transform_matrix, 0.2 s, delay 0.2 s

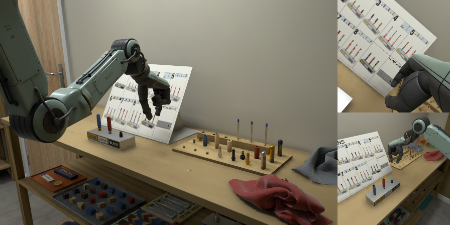R 549 308 126, 4 3 -100, 89 45 5, 13, tips 19 34 148, 21 79 150, 8 53 88, -13 48 80. Camera 134 -702 414, 41 88 -26, 90 -43 -4
matrix: -0.451 0.891 0.040 0.549 0.892 0.451 0.025 0.308 0.005 0.048 -0.999 0.126; gripper: 0.013; thumb: 0.019 0.034 0.148; index: 0.021 0.079 0.150; middle: 0.008 0.053 0.088; ring: -0.013 0.048 0.080

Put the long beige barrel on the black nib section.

matrix: -0.449 0.892 0.047 0.622 0.894 0.448 0.023 0.238 0.000 0.052 -0.999 0.120; gripper: 0.012; index: 0.021 0.078 0.150; middle: 0.008 0.053 0.089; ring: -0.013 0.048 0.079
